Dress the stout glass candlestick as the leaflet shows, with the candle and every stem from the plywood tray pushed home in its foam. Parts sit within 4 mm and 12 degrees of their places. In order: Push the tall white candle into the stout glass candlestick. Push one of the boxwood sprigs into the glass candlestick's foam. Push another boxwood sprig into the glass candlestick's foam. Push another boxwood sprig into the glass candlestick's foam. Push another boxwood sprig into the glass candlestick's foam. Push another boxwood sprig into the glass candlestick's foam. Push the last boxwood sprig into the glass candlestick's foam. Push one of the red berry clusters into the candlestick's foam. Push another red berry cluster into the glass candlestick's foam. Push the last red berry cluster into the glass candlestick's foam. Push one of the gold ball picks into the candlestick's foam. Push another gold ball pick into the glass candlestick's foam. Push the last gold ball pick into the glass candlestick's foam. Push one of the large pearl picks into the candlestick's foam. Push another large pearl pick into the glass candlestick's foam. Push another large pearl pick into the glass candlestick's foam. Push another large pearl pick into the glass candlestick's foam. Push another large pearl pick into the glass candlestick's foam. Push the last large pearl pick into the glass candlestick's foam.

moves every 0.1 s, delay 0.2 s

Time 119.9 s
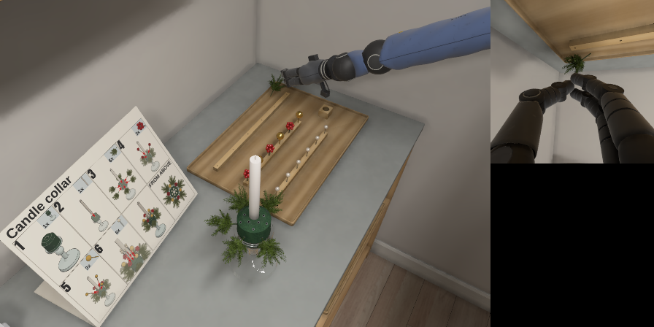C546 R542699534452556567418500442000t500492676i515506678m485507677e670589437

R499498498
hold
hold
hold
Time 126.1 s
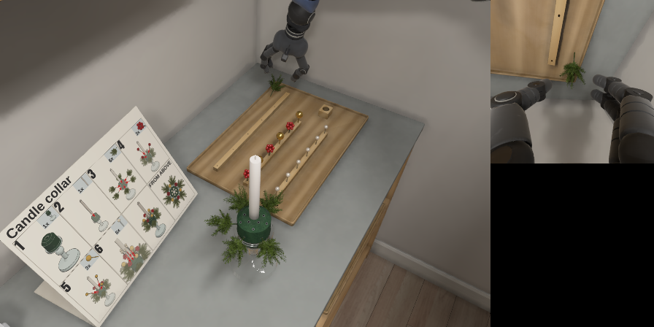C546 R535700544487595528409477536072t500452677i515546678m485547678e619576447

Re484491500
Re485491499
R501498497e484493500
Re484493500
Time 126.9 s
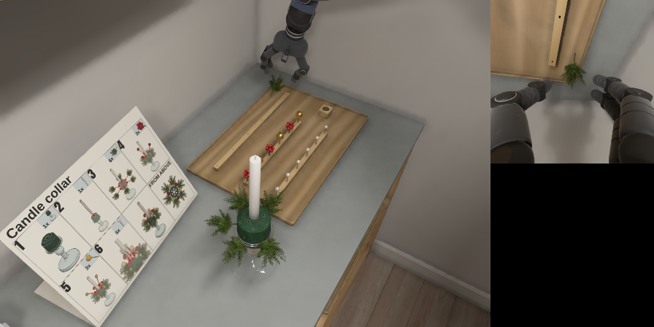C546 R536700544487595528409477536072t500452677i515546678m485547678e613564448

hold
hold
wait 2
R504498498 B500499501
R508498498 B500497504
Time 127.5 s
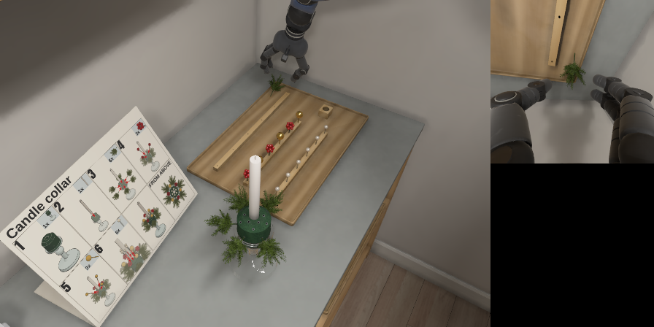C546 R536700544487595528409477536072t500452677i515546678m485547678e612562448

R512498499500501500500 B500495507
R515498499500502500500 B499494509
R520498499500503500500 B499493512
R524497499500503500500 B500491514
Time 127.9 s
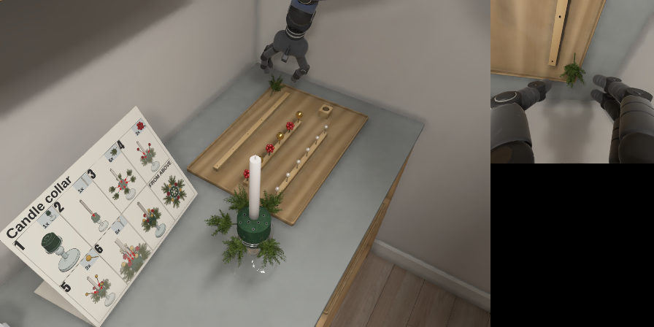C546 R536700544487595528409477535072t500452677i515546678m485547678e613561450

R526497498500503500500 B500489516
R530498499500504500500 B499488518
R532498499500504500500 B499487520
R535498499500504500500 B499486521
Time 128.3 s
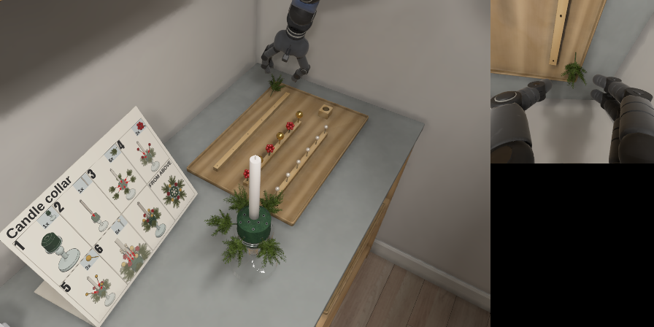C546 R536700544487595528409477535072t500452677i515546678m485547678e617560454

R536498499500504500500 B499485522
R537498498499505500500e521500502 B499485523
R537498498499505500500e521496501 B499485524
R537497499500505500500e522499502 B499484524
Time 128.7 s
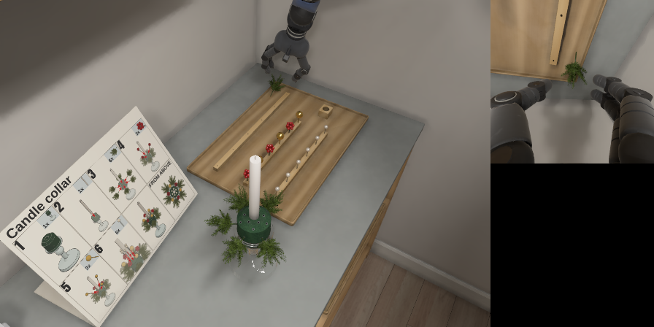C546 R536700544487595528409477535072t500452677i515546678m485547678e621559460

R537497499500505500500 B499484523
R537498499500504500500 B499485523
R536498499500504500500 B499485522
R533497499500504500500 B499486521
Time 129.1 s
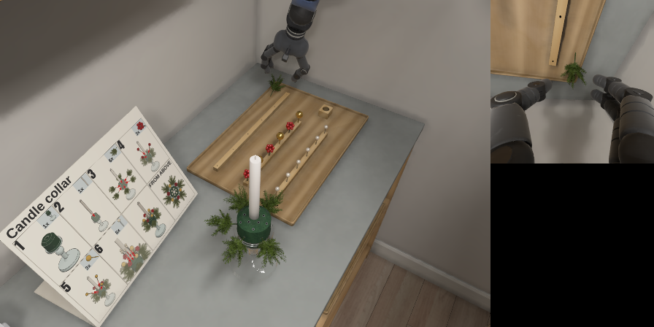C546 R536700544487595528409477536072t500452677i515546678m485547678e623557467

R532498499500504499500 B500487520
R529498498500504499500e514498500 B500488518
R525498499500503500500 B499489516
R522498499500502500500 B499491514
